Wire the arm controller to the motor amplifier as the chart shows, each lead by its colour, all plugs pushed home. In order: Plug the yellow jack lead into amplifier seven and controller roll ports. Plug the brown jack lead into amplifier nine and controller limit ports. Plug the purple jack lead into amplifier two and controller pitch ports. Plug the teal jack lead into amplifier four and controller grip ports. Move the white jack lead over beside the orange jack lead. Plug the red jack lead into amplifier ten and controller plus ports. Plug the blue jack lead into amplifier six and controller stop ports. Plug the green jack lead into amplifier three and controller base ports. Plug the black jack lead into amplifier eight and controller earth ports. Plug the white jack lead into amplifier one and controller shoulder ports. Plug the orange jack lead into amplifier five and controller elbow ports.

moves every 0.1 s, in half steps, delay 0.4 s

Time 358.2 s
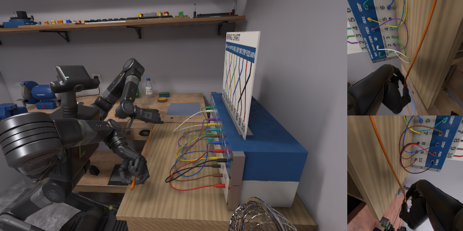C524 R463609363502558419600505506002t518535606i518557608m506545562r489543555l478542550e421545331 L471609481516558580403494523001t518465606i519442608m507455562r490457555l478458550e438541518

R548460567495462510500t501515491i503485491 L544460496508540509500t502485491i504515490e502542548
R546458571495462510500e534508521 L544456496508540509500i503515490e501540544
R545464570495462510500t502516491e540516518 L541462496508538509500e500532534
R548468567495460510500i503485490 L544466493507538508500
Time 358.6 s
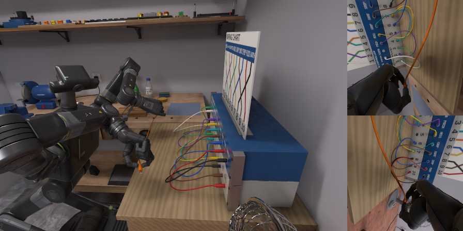C524 R470596369518558420594515532002t518535606i518557608m506545563r489543555l478542550e416545327 L478596479530558576412486546001t518465606i518443608m507454563r490457556l477458551e432542529

R549480566497460505500 L542472493504536505500
R546492566497460503500 L537480491503532503500
R545504564498458501500 L536488490504530502500
R548508561498458501500 L535490488503528500500
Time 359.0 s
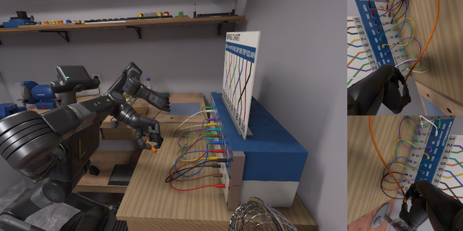C524 R481588383534557425581523554001t518535606i519557608m506545563r489543555l478542550e422546332 L488588478546557568429477567001t518465606i519443608m507454563r490457556l478458551e432550537

R548510561498458501500e527518513 L535490488503528500500
R548510561498458501500 L536490490503528500500
R545510561498458501500 L535492488503528500500
R547510560498456501500 L535492488501526502500
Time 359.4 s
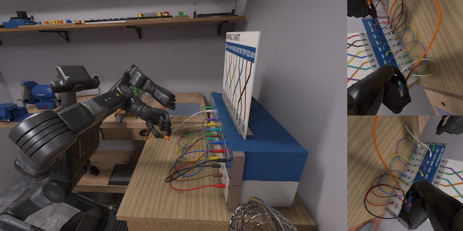C524 R491586397552556435562527573002t518535606i518557608m506545563r489543555l478542550e428547336 L497584476559556558447473580001t518465606i519443608m507454563r490457556l478458551e432553541

R547510560498456501500 L535492488501526502500e507510502
R548512559500458500500 L536492490503526500500
R549522550500466500500 L533494490503524500500
R551540540503472500500 L533496490500522500500
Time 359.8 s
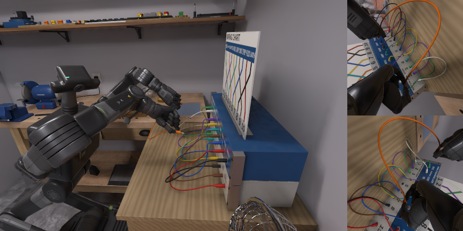C524 R502588410567556452539529587002t518535606i518557608m506545563r489543555l478542550e434552340 L505583474568556547463471588001t518465606i519443608m507454563r490457556l478458551e434557542

R552564526507482499500e532548512 L532498491500518500500t501489494i501511493
R553582512509492498500 L527500492500514500500t501494497i501507496m500500499
R552586505511498498500 L522502492500510500500
R549576505513500497500 L518500493500506500500
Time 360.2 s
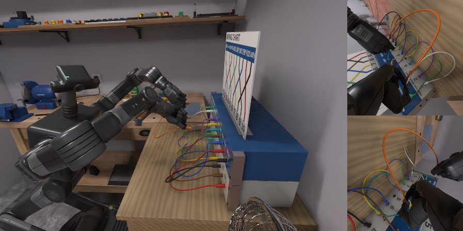C524 R512592423577557471513531594002t518535606i518557608m506545563r489543555l478542550e441558344 L512582471575556535479469593001t518465606i519443608m507454563r490457556l478458551e436559542

R545560506514500498500 L509500495502504499500i501507496
R539542506511500498500 L503498497
R528524505510500499500t501515492i503486492
R517514504507500499500t501510495i502490495m500500499
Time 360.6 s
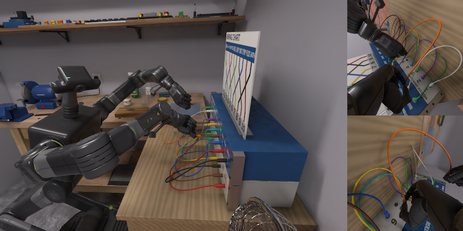C524 R523606428579558480505526597001t518535606i518557608m506545563r489543555l478542550e447568346 L519582470578556527489469595001t518465606i519443608m507454562r490457556l478458551e438562541

Rt501508496i502492496
R502500499
hold
Rm500500501
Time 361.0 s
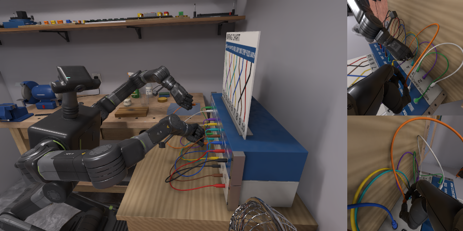C524 R532616429580559485506518598001t518535606i518557608m506545563r489543555l478542550e451577348 L520582469579556526491469595001t518465606i519443608m507454562r490457556l478458551e439562541

hold
hold
hold
R497498497 L497496497
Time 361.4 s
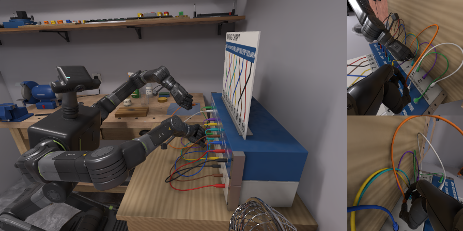C524 R533617430580559486506516599001t518535606i520557608m506545562r489543555l478542550e451578348 L520582469579556526491469595001t518465606i519443608m507454562r490457556l478458551e439562541

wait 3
R505496496500498500500
R512496495
R515498495t500507497 L497498497
R511498498i500493496
R507498499e501498507
R504498499
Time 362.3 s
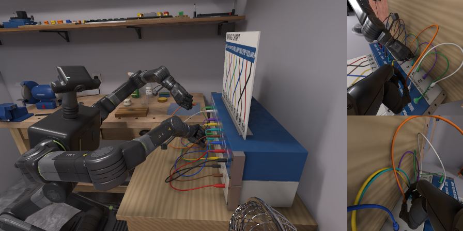C524 R533617429580559486505516599001t518535606i520557608m506545563r489543555l478542550e451578348 L520582469579556526491469595001t518465606i519443608m507454562r490457556l478458551e439562541

R503498497
hold
hold
hold
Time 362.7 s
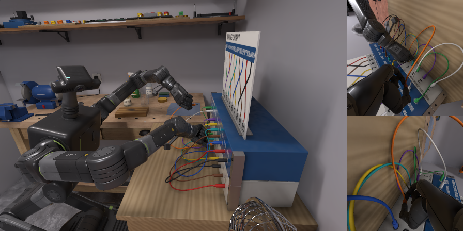C524 R536617429580559487505516599002t517535606i518557608m506545563r489543555l478542550e452579349 L520582469579556526491469594001t518465606i519443608m507454562r490457556l478458551e439562541

hold
R500498497
R503498497
hold
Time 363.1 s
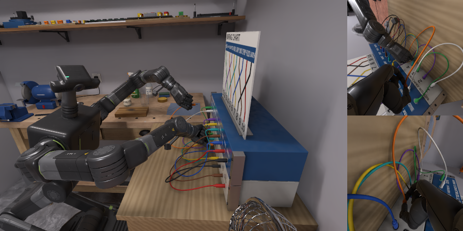C524 R537617429580559487505516599002t517535607i518557608m506545563r489543555l478542550e452578350 L520583469579556526491469595001t518465606i519443608m507454562r490457556l478458551e439562541

R502498496t501509495i502491495
Rt501510495i502490495
Rt501512494i502489494
Rt501513493i502488493
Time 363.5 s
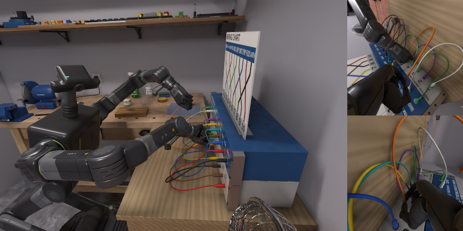C524 R537617429580559487505516599002t517535606i518557608m506545563r489543555l478542550e452578350 L520582469579556526491469595001t518465606i519443608m507454562r490457556l478458551e439562541

R505500496t503519489i504483489r500500501l500500501
R510502494t503521486i504480486
R513502494i504480486
R510502494500500500500t503522486
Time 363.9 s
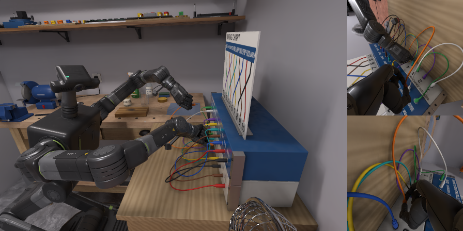C524 R537617429580558487504516599002t517535606i518557608m506545563r489543555l478542550e452578350 L520582469579556526491469595001t518465606i519443608m507454562r490457556l478458551e439562541

Rr500500499
hold
hold
R509498492
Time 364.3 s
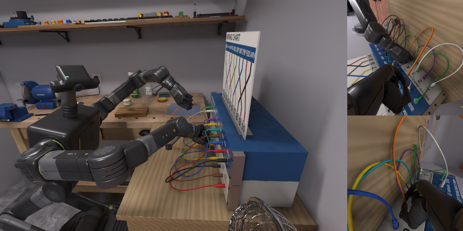C524 R538617429580559487504516599001t518535606i519557608m506545563r490543556l478542551e452579350 L520582469579556526491469595001t518465606i519443608m507454562r490457556l478458551e439562541

R512498492
R512498492
hold
hold
